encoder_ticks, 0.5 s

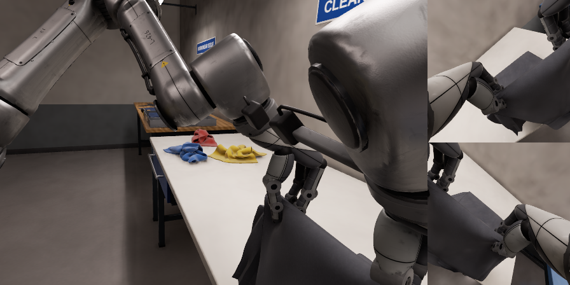R joints 115 69 -91 111 -93 68 -115, 567 -139 1027, -1 0 -100, 100 9 -1, 7, tips 15 29 135, 26 52 135, 7 53 136, -12 54 132. L joints 138 52 -119 128 80 -50 100, 572 43 1028, -1 0 -100, -100 9 1, 6, tips 15 -30 135, 27 -51 135, 9 -53 136, -11 -53 132. Torso joints 573. Base. Camera 333 -256 1227, 33 91 -24, 94 -33 3
3352,2830,1009,3312,985,2818,737,7,15,29,135,26,52,135,7,53,136,-12,54,132,3619,2637,690,3505,2963,1482,3187,6,15,-30,135,27,-51,135,9,-53,136,-11,-53,132,573,0,0,2048

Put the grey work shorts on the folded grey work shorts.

3305,2789,984,3237,972,2775,698,0,19,63,122,20,35,127,6,43,130,-12,51,131,3547,2601,679,3431,2939,1507,3160,0,19,-66,122,20,-36,127,6,-43,130,-11,-52,131,574,0,0,2048
